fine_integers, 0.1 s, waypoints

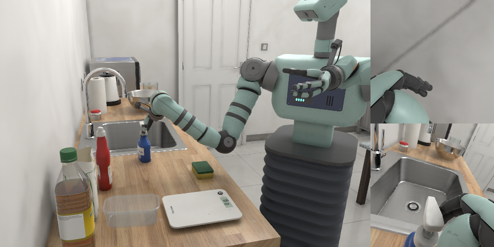R 276 -620 129, 22 -40 -89, -89 -47 0, 44, tips 13 11 105, 18 68 105, 4 68 105. L 449 -12 426, 49 -87 7, -84 -45 31, 81, tips 13 10 103, 18 -89 104, 3 -89 105. Camera 1206 143 543, -82 -49 -30, -52 86 0
27603,-62029,12921,24311,-14699,5910,4419,1267,1113,10451,1767,6767,10546,356,6818,10503,44914,-1152,42590,15612,-6019,13899,8060,1269,1025,10334,1784,-8896,10429,340,-8945,10527

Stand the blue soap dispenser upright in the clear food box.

27534,-61952,12858,24317,-14689,5920,3560,1266,1613,10451,1767,6267,10546,355,6318,10503,44921,-1148,42583,15600,-6018,13908,8060,1268,1025,10334,1784,-8896,10429,340,-8945,10527
